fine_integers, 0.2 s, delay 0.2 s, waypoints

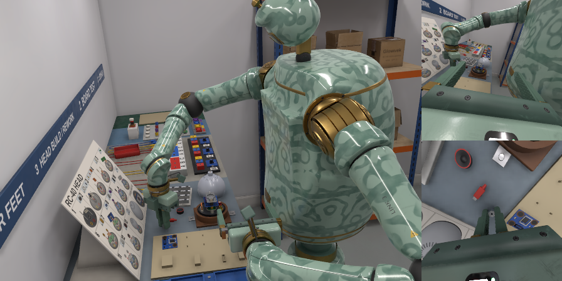R 460 -129 22, -1 -1 -100, -72 69 0, 14. L 244 144 208, 2 -100 -1, -100 -2 0, 110. Base. Camera 380 923 718, -8 -92 -37, -99 11 -7
45994,-12863,2249,12319,-28754,84,1366,24360,14375,20805,12259,-12058,12226,11000,0,0,0

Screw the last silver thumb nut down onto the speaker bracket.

42836,-14083,6902,19590,-24392,145,1022,24329,14374,20812,12226,-12059,12197,11000,30,-22,2
